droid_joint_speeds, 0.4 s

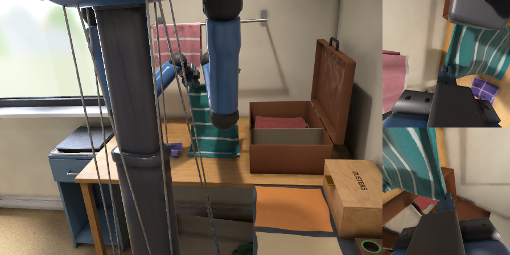R joints -27 1 120 -26 -78 -73, 549 -87 1105, 77 -10 -63, 64 14 75, 3. L joints -30 -3 125 -21 -77 -57, 518 56 1106, 76 -4 -64, -64 -15 -75, 2. Torso joints 811. Base. Camera -895 -507 1516, 85 37 -38, 37 -93 -8

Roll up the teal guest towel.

[0.03, 0.10, 0.04, -0.03, 0.10, -0.01, 0.95, 0.02, 0.11, 0.05, -0.11, 0.06, -0.10, 0.95, 0.000, 0.000, 0.000, 0.000]
